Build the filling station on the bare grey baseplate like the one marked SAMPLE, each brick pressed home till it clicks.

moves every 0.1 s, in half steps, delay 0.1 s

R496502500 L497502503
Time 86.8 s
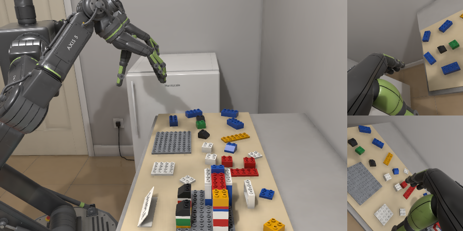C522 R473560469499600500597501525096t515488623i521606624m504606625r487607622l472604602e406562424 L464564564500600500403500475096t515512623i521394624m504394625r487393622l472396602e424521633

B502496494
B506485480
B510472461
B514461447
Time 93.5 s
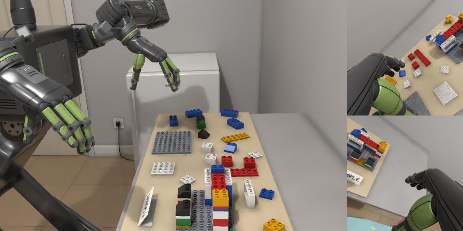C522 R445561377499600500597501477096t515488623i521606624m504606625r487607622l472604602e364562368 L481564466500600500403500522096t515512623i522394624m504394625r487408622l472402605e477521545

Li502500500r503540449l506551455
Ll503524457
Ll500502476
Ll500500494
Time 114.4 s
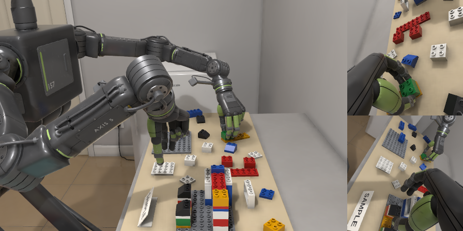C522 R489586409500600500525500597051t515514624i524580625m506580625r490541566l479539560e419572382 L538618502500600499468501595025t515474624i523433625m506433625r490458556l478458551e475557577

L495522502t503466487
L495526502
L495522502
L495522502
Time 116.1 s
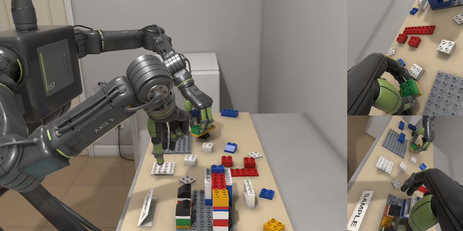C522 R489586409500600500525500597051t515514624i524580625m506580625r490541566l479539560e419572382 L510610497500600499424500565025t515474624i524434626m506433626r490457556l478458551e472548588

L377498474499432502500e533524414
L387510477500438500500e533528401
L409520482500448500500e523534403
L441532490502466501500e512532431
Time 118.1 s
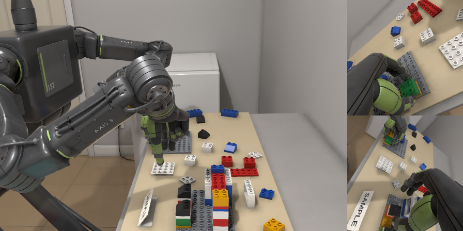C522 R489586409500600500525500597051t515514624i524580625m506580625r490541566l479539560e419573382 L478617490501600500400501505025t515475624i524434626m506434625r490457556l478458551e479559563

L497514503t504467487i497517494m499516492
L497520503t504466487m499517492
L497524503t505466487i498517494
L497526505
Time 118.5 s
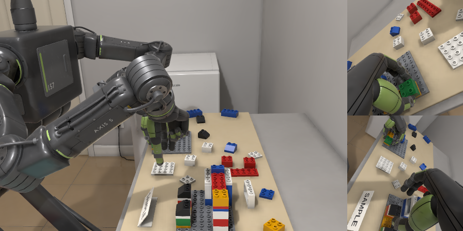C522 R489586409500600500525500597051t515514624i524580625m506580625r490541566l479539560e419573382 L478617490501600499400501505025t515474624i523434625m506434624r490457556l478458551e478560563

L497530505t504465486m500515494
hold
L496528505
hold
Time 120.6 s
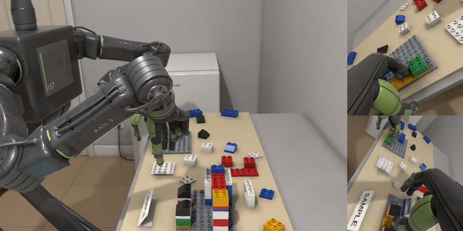C522 R489586409500600500525500597051t515514624i524580625m506580625r490541566l479539560e419573382 L471619501501600499400501506051t515487624i523421625m507421624r490460565l479461559e476562571

L490532502i501498501m499499502
L490536502
L490536502i502498501
L490534502504502511500m500498502
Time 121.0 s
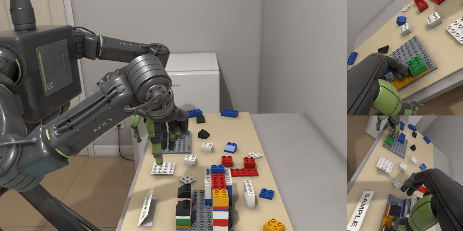C522 R489586409500600500525500597051t515514624i524580625m506580625r490541566l479539560e419573382 L471620501505600498400505505050t515487624i522421625m506421624r490460566l479461559e476563571

Lm500498503
Li503497501
R500502504t500504500i500496500m500496500 L492532503
R503512517t500508499i500497500m500497499r500500499l500500499 L495520502m500497503e499492506
R507522532t500503500m500497500l501500500 L497508501
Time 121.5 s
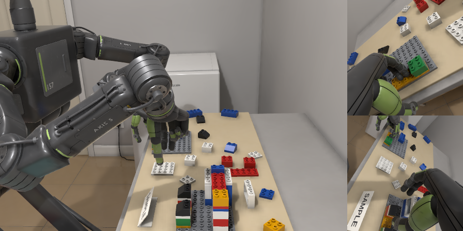C522 R489586409500600500525500597050t515514624i524579625m506579625r490541566l479539560e419573383 L471620501505600498400505505050t515487624i523422625m506421624r490460566l479461559e476564571

R515532558t500508499i500497500m500497499l500500499 L497504501i503496501m500497503
R520536582t500499501i500500501m500501501l500500501 L499502502
R524536597t500506500i500497500m500497500l500500499 L502488505i502495501m500496502
R527536605t500496501i500501500m500501501r500500501l500500501 L510468511
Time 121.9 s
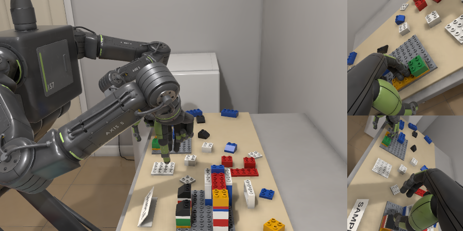C522 R492592420500600500525500597039t515521624i524575625m506575625r490540566l479539559e422577387 L471619501502600500400502506050t515487624i525422626m506421626r490460566l479461559e477562571

R526538607 L534448527499504502500i500496500
R526538607 L557438544500506500500i498501499m500502498
R527538605501502498500 L574438558500508500500i498503499
R526538602 L587442564500508500500e453446602
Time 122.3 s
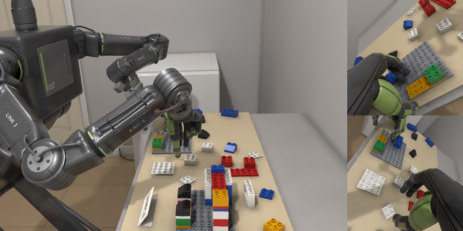C522 R499600442499600499524501597043t515518624i524576625m506576625r490540566l479539560e430582397 L478609506500600500400501508054t515487624i525417626m506418627r490460566l479461559e474553582

R523538590l500500499 L594448568500508500500e450454589
R518536570 L594452568500510500500
R512534545503500499500 L594454568500510500500
R504528526 L591454566500508500500
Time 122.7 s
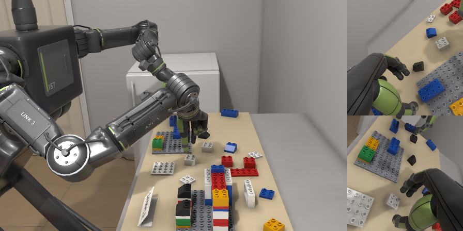C522 R505609462500600499525501597044t515518625i524576625m506576626r490540566l478539560e436585408 L498598520500600500401500515052t515487624i524420625m506420626r490460566l479461559e463543602

R499516511 L580458556500508500500
L564466547501508498500
L546474534
L529482522501502498500
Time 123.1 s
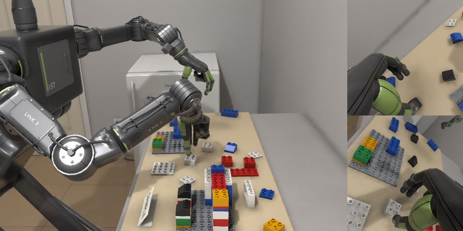C522 R506612466500600500525500597044t515517625i524576625m506576626r490540566l478539559e436587411 L516589533500600499402500521052t515487624i524420625m506420626r490460566l479461559e456541609

L514490509
hold
hold
hold
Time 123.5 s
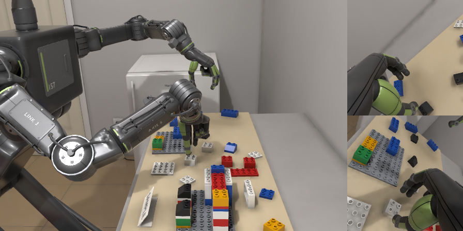C522 R506612465500600500525500597044t515517625i524576625m506576626r490540566l478539559e436587411 L521586536500600500402500521052t515487624i524420625m506420626r490460566l479461559e455541609

hold
hold
L493502497
L494502495
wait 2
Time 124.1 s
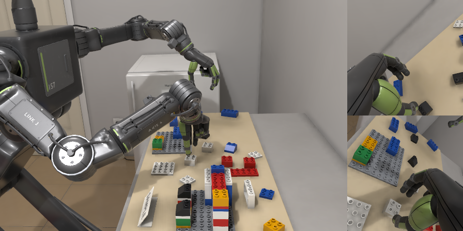C522 R506612465500600500525500597044t515517625i524576625m506576626r490540566l478539559e436587411 L520586536500600500402501521052t515487624i524420625m506420626r490460566l479461559e455541609

hold
R496528500
R497552501
R497556501
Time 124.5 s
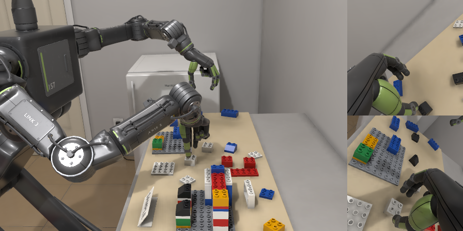C522 R505616466500600500525500597044t515517625i524576625m506576626r490540566l478539559e436588411 L521586536500600500402501521052t515487624i524420625m506420626r490460566l479461559e455541609

R496542498
R496528498
R496518498
R496516498
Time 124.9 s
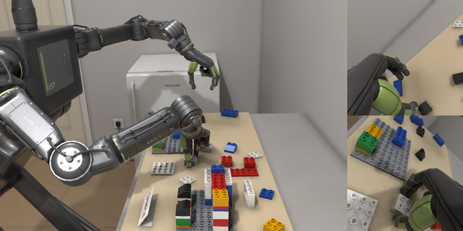C522 R506623466500600500525500597044t516517624i524576625m506576626r490540566l478539559e434591412 L520586536501600500402501521052t515487624i524420625m506420626r490460566l479461559e455541609

hold
Rt499501500
hold
R495512497t499505500i500495500m500495500
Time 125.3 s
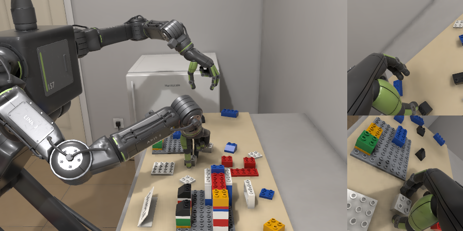C522 R506623466500600499525501597044t516517624i524576625m506576625r490540566l478539559e434591412 L520586536500600500402501521052t515487624i524420625m506420626r490460566l479461559e456541609

R493502497
R491490496
R492488498t499505500i500495500m500494500
Rt500504500m500495500
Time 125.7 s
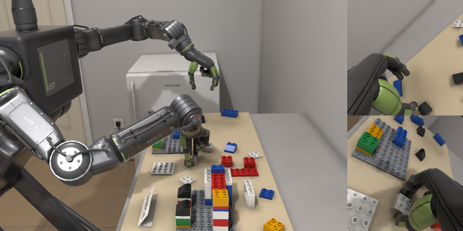C522 R505622465500600500525500597035t515521624i524571625m506572626r490540566l478539559e434591412 L521586536500600500402500521052t515487624i524420625m506420626r490460566l479461559e456541609

Rt500504500i500496500m500495500
Rt500504500i500495500m500494500
Rt500499500m500499500
Rt500506499i500498500m500497499r500500499
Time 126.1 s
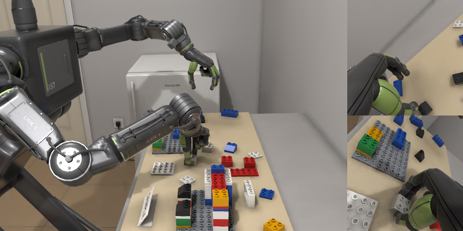C522 R505622465500600500525500597029t515523625i524567626m506567626r490540566l478539559e434591412 L520586536501600500402501521052t515487624i524420625m506420626r490460566l479461559e455541609

Rt501517496i499495498m500494497r500500497l501501498
Rt503527492i499491497m500489495
Rt503527492i498489497m499488495r500500497l501501497
Ri498487497m499486495r500500497
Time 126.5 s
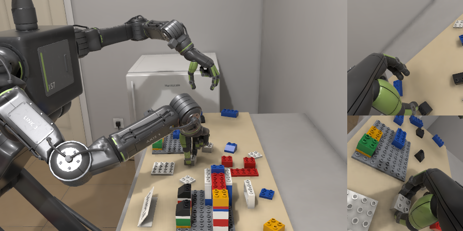C522 R505622465500600500525500597026t515525624i524567625m507566625r490540564l479540558e434591412 L521586536500600500402501521052t515487624i524420625m506420626r490460566l479461559e455541609

R495500497t502526492i498487496l500500498
Rr500500497l500500498
R495500497m500487495l500500498
Rr499500497l500501498
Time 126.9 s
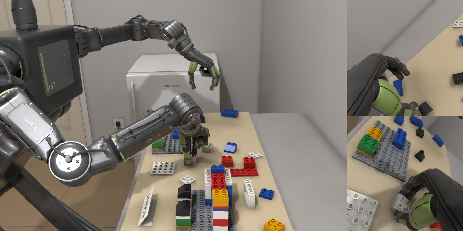C522 R505622465500600500525500597026t515525624i523566625m506566626r491540561l479540555e433591411 L521586536500600500402501521052t515487624i524420625m506420626r490460566l479461559e455541609

hold
Rr500501497l500501498
R494496504500498500500
R491488511500496500500
R486482526500490500500r500501499l500501499
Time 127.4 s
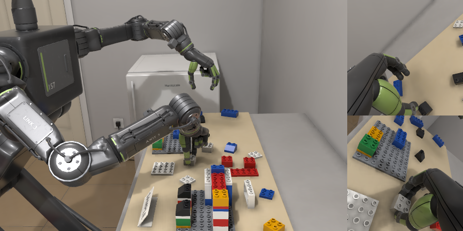C522 R505621465500600500525500597026t515525624i523566625m506566626r490541557l478541552e433591411 L521586536500600500402501521052t515487624i524420625m506420626r490460566l479461559e455541609

R481482546501484498500
R476484562503480499500
R472486566502478501500r499501499
R474492561502480501500
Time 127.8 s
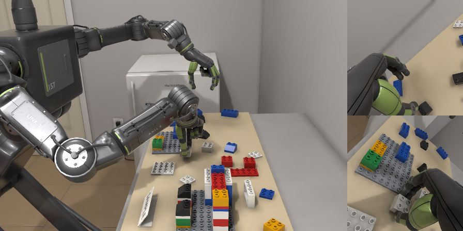C522 R502618475500600501514499599026t515525624i523566625m506566626r490542557l478542551e436590415 L521586536500600500402501521052t515487624i524420625m506420626r490460566l479461559e455541609

R480500544503486499500
R487504523503492499500
R492504507
hold
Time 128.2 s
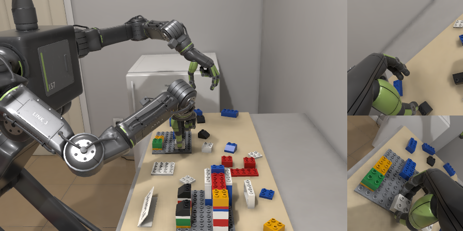C522 R498617485500600502503498600026t515525624i523566625m506566626r490543556l478542551e438590421 L521586536500600500402500521052t515487624i524420625m506420626r490460566l479461559e455541609

hold
R496500498500500500500
R498502499
R504508500497502501500
R504512500
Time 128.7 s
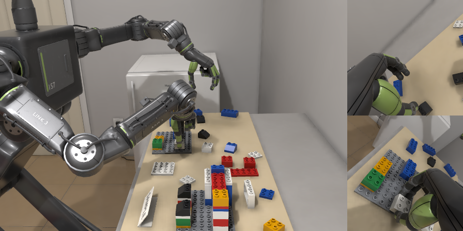C522 R498617485500600502503498600026t515525624i523566625m506566626r490543556l478542551e438590421 L521586536500600500402501521052t515487624i524420625m506420626r490460566l479461559e455541609

R500512500
R497510501
hold
R496504498
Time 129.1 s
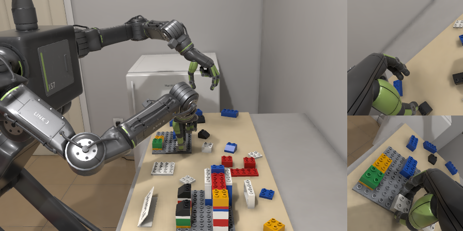C522 R499619485499600501504499600026t515525624i523566625m506566625r490543556l478542551e439590422 L521586536500600500402501521052t515487624i524420625m506420626r490460566l479461559e455541609

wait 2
R496508498t503532488i499485495m499484493
R496512498t503534487
R496516498i498485495
R496520498
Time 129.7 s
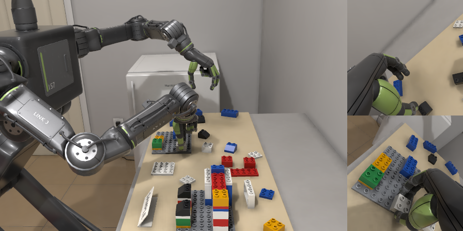C522 R499620485500600501504499600025t515525624i524566625m506566625r490543556l478542551e439590422 L520586536501600500402501521052t515487624i524420625m506420626r490460566l479461559e455541609

R496524498
R496524498
hold
hold
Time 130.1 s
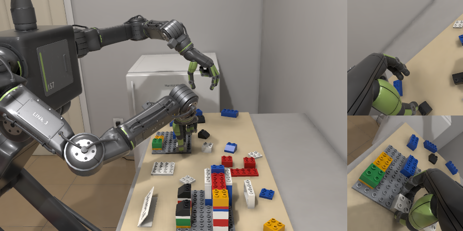C522 R499621485500600502504498600025t515525624i524565625m506565625r490543556l478542551e438591422 L520586536501600500402501521052t515487624i524420625m506420626r490460566l479461559e456541609

R496514498t502526491i499488496m499488495
R495506497t501509498i500496499m500496499e510490502
R495502497t500499500i500501500m500501500
R497500497t500497500i500503500m500503500
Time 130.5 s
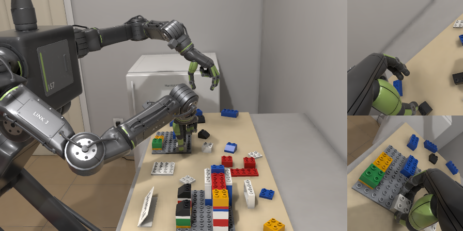C522 R499621485500600501503499600027t515524624i524566625m506566625r490543556l478542551e439590422 L521587536500600500402500521052t515487624i524420625m506420626r490460566l479461559e456541609

R501484494500506500500t500496500i500505500m500505500
R509466489500514500500t500488500i500515500m500515500r500500503l500498503
R530462478500534500500t500490500i500513500m500513500r500499504l500499503
R550472468500552500500t500494500i500508500m500508500r500498507l500499504
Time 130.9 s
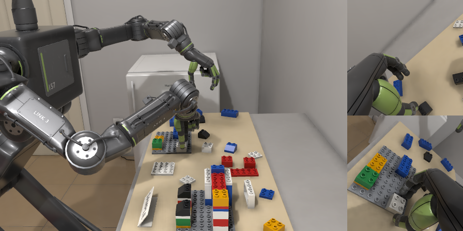C522 R501616484499600501511499599044t515516624i524576625m506576625r490542557l478541553e439589421 L521586536500600500402501521052t515487624i524420625m506420626r490460566l479461559e455541609

R563482459500566500500r500499504l501497504
R568490457500570500500r500501504l501498504
R570494457500572500500r500500502
R570496457500572500500r500500502l501500502
